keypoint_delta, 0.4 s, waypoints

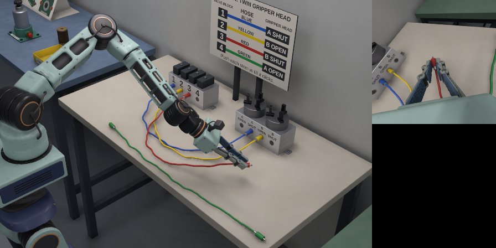R 186 1072 1322, 76 65 -7, -17 9 -98, 14. Base. Camera 1156, 0 57 82, 100 0 0

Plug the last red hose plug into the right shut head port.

R541500522477503566501500594 B500500500
